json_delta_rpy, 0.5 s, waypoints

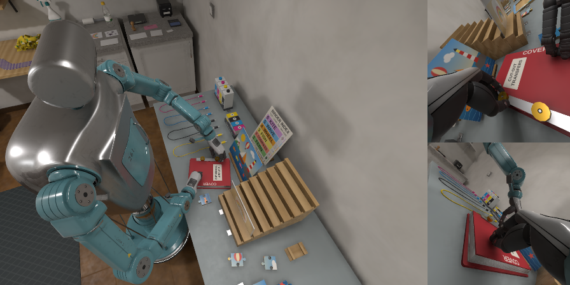R 336 36 38, 25 45 -86, 42 75 51, 0, tips 16 47 122, 25 50 126, 6 49 125. L 443 152 43, 1 1 -100, -75 67 0, 15, tips 20 -34 123, 23 -67 125, 5 -59 124. Base. Camera 362 -462 1020, 6 59 -80, 100 -8 1

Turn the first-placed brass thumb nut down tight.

{"right": {"position": {"x": -0.2, "y": -0.4, "z": -2.1}, "rotation": {"roll": -0.1, "pitch": 0.1, "yaw": 0.0}, "thumb": {"thumb_x": 0.0, "thumb_y": 0.9, "thumb_z": -0.2}, "index": {"index_x": -2.1, "index_y": -5.3, "index_z": -2.0}, "middle": {"middle_x": -0.4, "middle_y": -3.8, "middle_z": -1.9}}, "left": {"position": {"x": -2.8, "y": -3.3, "z": -0.8}, "rotation": {"roll": -0.2, "pitch": 0.7, "yaw": 8.8}, "grip": 0.21, "thumb": {"thumb_x": 0.3, "thumb_y": 2.9, "thumb_z": 0.3}, "index": {"index_x": -0.4, "index_y": -3.7, "index_z": 0.2}, "middle": {"middle_x": -0.4, "middle_y": -3.4, "middle_z": 0.3}}, "base": {"forward": -0.1, "left": -0.1, "turn_left": 0.0}}
